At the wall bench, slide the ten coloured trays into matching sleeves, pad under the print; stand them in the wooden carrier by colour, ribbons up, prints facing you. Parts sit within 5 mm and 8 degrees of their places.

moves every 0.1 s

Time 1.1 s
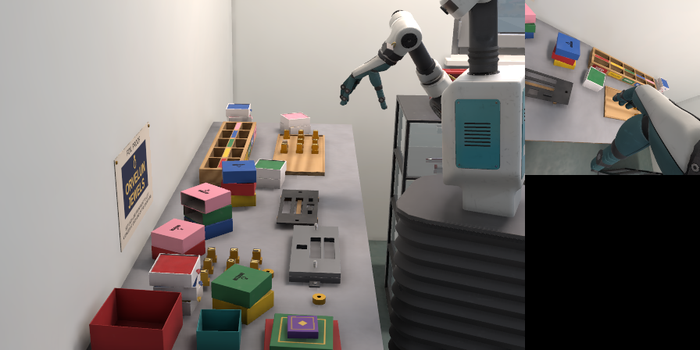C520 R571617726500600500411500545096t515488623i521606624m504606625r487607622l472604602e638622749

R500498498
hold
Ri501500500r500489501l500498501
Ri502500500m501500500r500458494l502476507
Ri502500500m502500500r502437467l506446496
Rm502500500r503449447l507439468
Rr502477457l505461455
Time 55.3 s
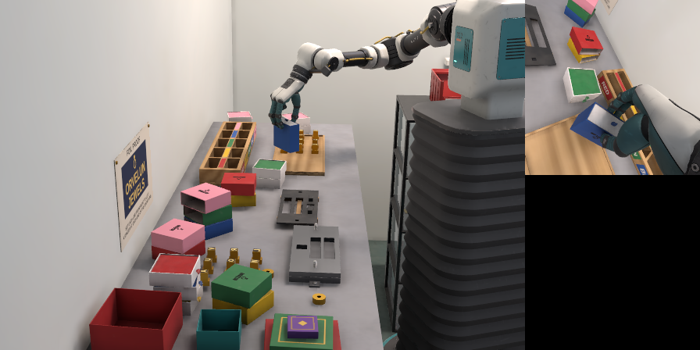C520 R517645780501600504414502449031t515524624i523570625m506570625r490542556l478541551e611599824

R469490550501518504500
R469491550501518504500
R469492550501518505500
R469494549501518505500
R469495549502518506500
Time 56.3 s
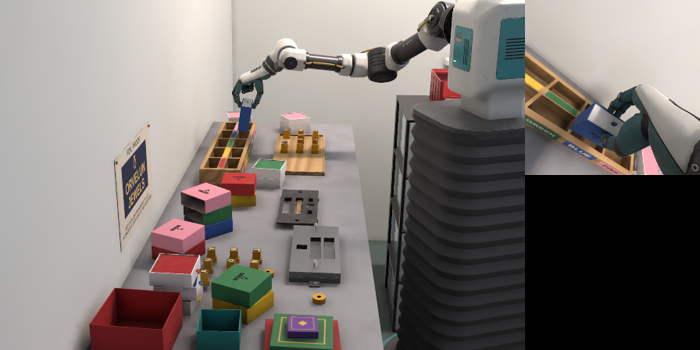C520 R487643829485599508401484506031t515524624i523570625m506570625r490542556l478541551e598606814

R493509510501505502500
R498504502
hold
hold
hold
hold
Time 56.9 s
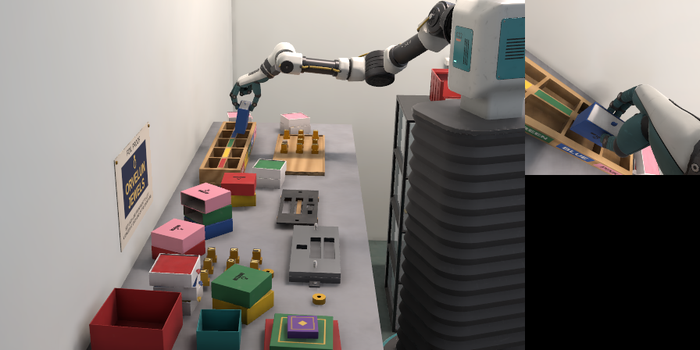C520 R485645831484598509402483509031t515524624i523570625m506570625r490542556l478541551e596609811

R504498500501500501500
R506498502
R505502502
R503505500
R501507499
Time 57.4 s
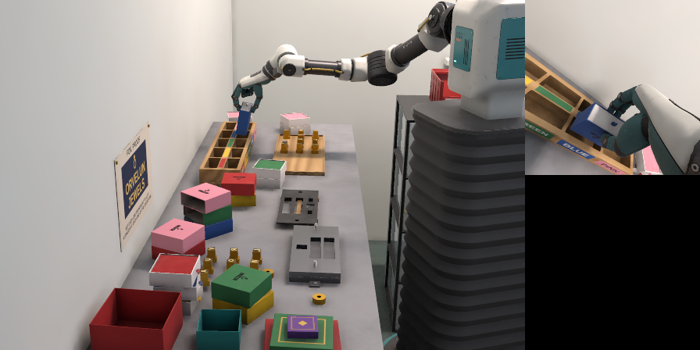C520 R487647831483598510402483508031t515524624i523570625m506570625r490542556l478541551e598609812

R501506499
R502503498
R503501496
R503499496500500499500
R502499497500500498500
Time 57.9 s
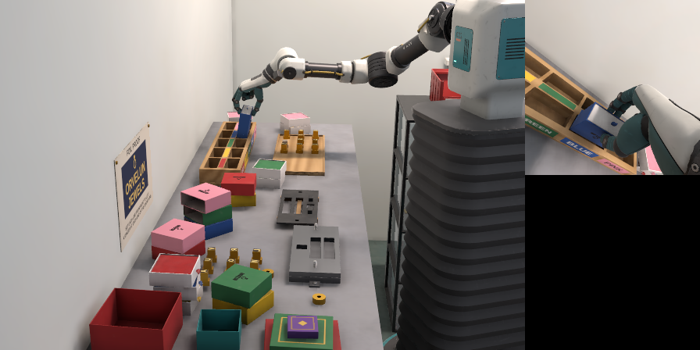C520 R487649831484598510402484508031t515524624i523570625m506570625r490542556l478541551e598610811

R499500499499500496500
R496502501498500494500
R493504503496500492500
R493507503495500491500
R494510503495499493500
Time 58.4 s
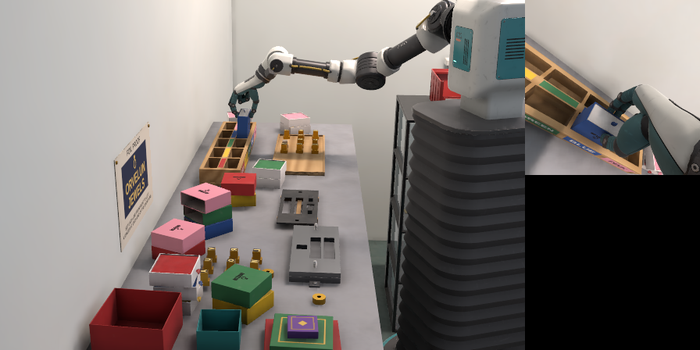C520 R485653832497600504400497509031t515524624i523570625m506570625r490542556l478541551e588610805

R496512502497499495500
R499513501498500497500
R501512500
R502509500
R502505500
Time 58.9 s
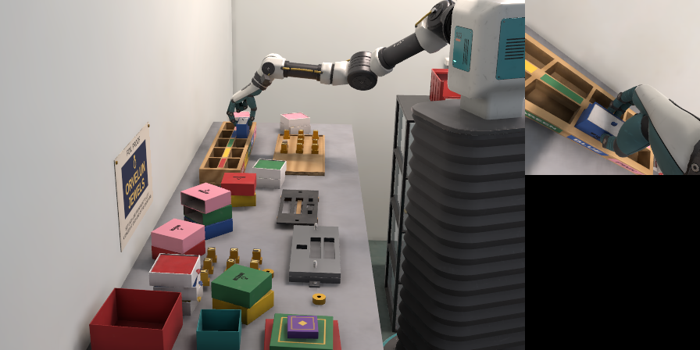C520 R484660833501600501400501509031t515524624i523570625m506570625r490542556l478541551e581608799

hold
R502499499
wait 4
R503497499
R504497500
R503497500
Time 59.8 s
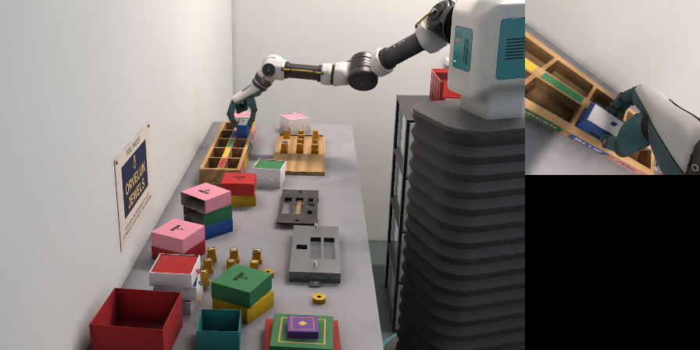C520 R484660833500600501400500509031t515524624i523570625m506570625r490542556l478541551e582609799

R502497499
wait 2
Rt500507499i500497500m500497499
Rt499500500i500499500m500499500
Rt500498500i500502500m500502500
Rt500496500i500504500m500504500
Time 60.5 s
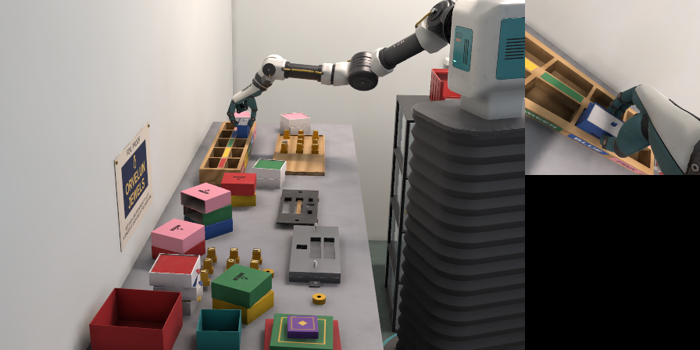C520 R484660833500600501400500509035t514522624i523572625m506572625r490542556l478541551e582609799

Rt501495500i500506500m500506500r500499502l500499501
Ri500504500m500504500r500497503l501497503
Rr500499506l501498505
Rr500499504
R502494499r500500503
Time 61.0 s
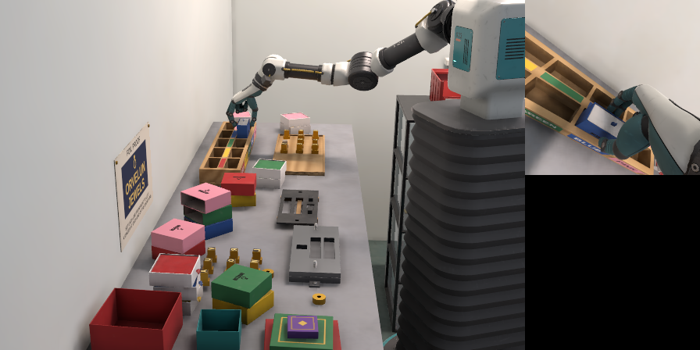C520 R484660833500600501400500509044t515518624i523576625m506576625r490540562l479539556e582609799

R502487499r500500502l500500502
R502480496499500501500t500488500i500511500m500511500r500500502
R501478490495500502500t500477500i500523500m500523500r500500502l500500502
R502482479489499503500t500473499i500527499m500528500r500500502
R503490466482499504500t500481498r500500502l501500502
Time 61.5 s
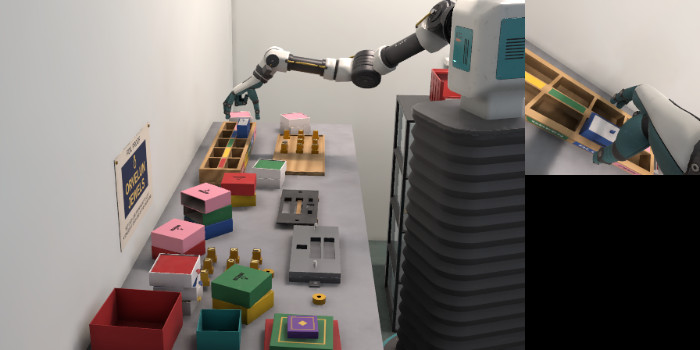C520 R484652827497600491400498508095t515493624i523602625m506602626r490540565l478539558e585608803

R506498455476499504500r500500502
R509502449474499503500
R511504450474499502500
R513504455477499500500
R512503464481499499500
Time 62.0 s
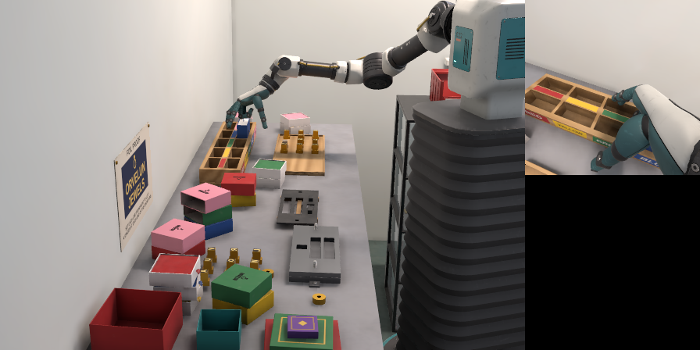C520 R488654801495587451400498507096t515488623i523605625m506606625r490540566l479539559e594610808

R510502473486499499500
R506500484491499499500
R504499492
R502498497499500500500
R501498499
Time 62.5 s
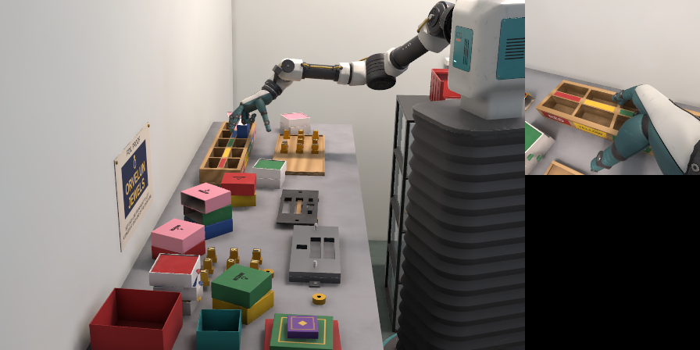C520 R490654795496581441400500507096t515488623i523605625m506606625r490540566l479539559e597611809

hold
B500501500
B502506500
B505515500
B509526500
B513537500
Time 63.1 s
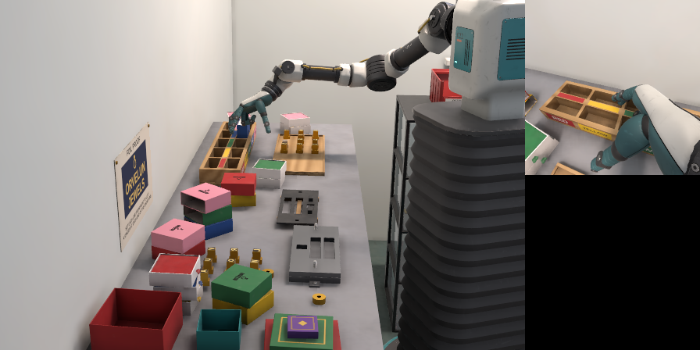C520 R490655790496581441400500507096t515488623i523605625m506606625r490540566l479539559e596611803

B517546500
B519553499
B521559499
B521562500
B522563500
